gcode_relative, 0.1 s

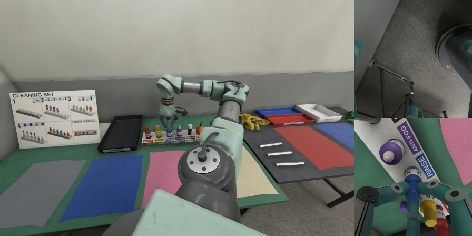R 277 -536 99, 1 0 -100, 56 83 0, 13, tips 0 -14 145, 12 8 145, -13 8 145. L 523 332 238, 0 0 -100, 0 -100 0, 142, tips 0 82 147, 71 -41 147, -71 -41 147. Base. Head -69 35. Camera 54 -81 518, 29 -76 -58, -93 -36 0

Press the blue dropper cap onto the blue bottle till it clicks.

T1 G91 G1 X0.0 Y-0.3 Z2.5 A0.0 B0.0 C0.0 S15.4
T2 G91 G1 X0.4 Y-0.6 Z0.0
